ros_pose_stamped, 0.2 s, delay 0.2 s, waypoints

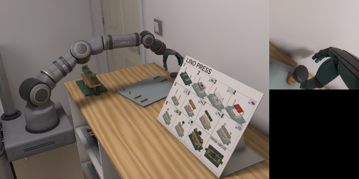R 739 24 1069, 16 -3 -99, 98 -12 17, 64, tips 12 1 104, 20 77 105, 6 77 105. Base. Camera -3 -1245 1652, 34 83 -43, 91 -41 -7
pose: {position: {x: 0.7387, y: 0.0239, z: 1.0691}, orientation: {x: 0.748, y: 0.659, z: 0.051, w: 0.066}}
gripper: {position: 0.0636}
thumb: {thumb_x: 0.0122, thumb_y: 0.0013, thumb_z: 0.1042}
index: {index_x: 0.0201, index_y: 0.0775, index_z: 0.1054}
middle: {middle_x: 0.0057, middle_y: 0.0775, middle_z: 0.1055}
base: {forward: 0.0000, left: 0.0000, turn_left: 0.000}

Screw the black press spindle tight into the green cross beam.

pose: {position: {x: 0.7478, y: 0.0215, z: 1.0524}, orientation: {x: 0.739, y: 0.668, z: 0.057, w: 0.066}}
gripper: {position: 0.0639}
thumb: {thumb_x: 0.0122, thumb_y: 0.0011, thumb_z: 0.1041}
index: {index_x: 0.0200, index_y: 0.0776, index_z: 0.1054}
middle: {middle_x: 0.0056, middle_y: 0.0777, middle_z: 0.1055}
base: {forward: -0.0002, left: 0.0001, turn_left: 0.000}
